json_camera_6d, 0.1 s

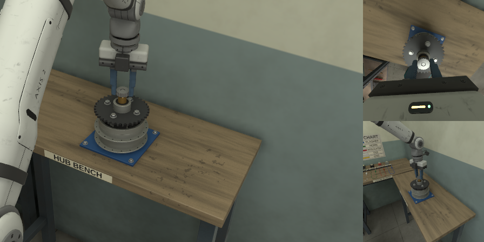R -146 -77 1105, -11 81 58, 99 10 5, 32. Camera 1581, 11 -80 -59
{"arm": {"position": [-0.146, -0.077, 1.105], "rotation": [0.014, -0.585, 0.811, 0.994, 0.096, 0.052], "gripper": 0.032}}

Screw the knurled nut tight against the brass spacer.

{"arm": {"position": [-0.145, -0.078, 1.104], "rotation": [-0.090, -0.591, 0.802, 0.990, 0.034, 0.136], "gripper": 0.047}}
